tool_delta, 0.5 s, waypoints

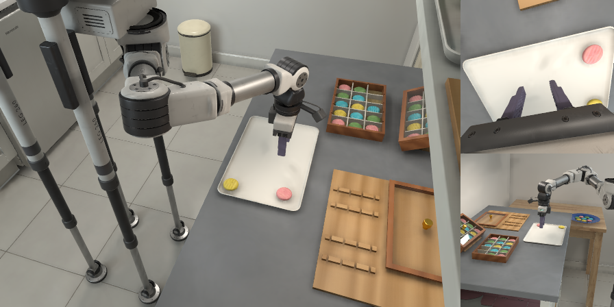R 135 697 757, 1 100 0, -30 0 -95, 49. Base. Camera 758, -1 69 72, 100 2 0

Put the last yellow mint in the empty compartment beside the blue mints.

R397628507500500500500
